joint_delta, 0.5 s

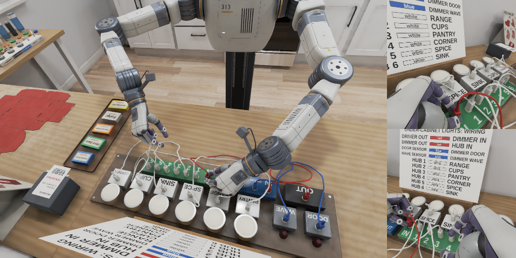R joints 84 56 -91 96 80 -35 57, 635 -180 944, 1 57 -82, 100 -2 0, 13, tips 15 27 124, 15 67 125, 7 43 74, -10 40 66, -21 39 60. L joints 70 19 -81 51 121 -38 -1, 700 -12 860, -25 -68 -69, -93 36 -2, 1, tips 17 -35 124, 16 -56 125, 7 -45 63, -10 -43 56, -22 -42 51. Torso joints 652. Base. Camera 1011 91 1485, -61 -25 -75, -25 96 -12

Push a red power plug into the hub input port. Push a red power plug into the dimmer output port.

R500498500496504500496501t500500500i500500500m500500500r500500500l500500500 L491493502487500498489499t501475490i505526488m500500500r500501500l500500500 B500500500
